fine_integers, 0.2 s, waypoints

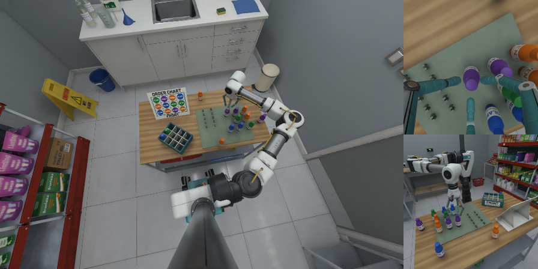R 591 -368 938, 0 0 -100, -88 -48 0, 42, tips 0 -27 200, 24 13 199, -24 14 199. Base. Camera 65 -23 1851, 36 -8 -93, -24 -97 0
59095,-36805,93796,27000,-16049,16,4151,0,-2701,19972,2373,1349,19947,-2355,1352,19921,0,0,0

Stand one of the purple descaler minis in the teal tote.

59035,-36768,92446,26995,-16056,27,3642,0,-2251,19972,2073,1199,19947,-2055,1202,19921,0,-17,1
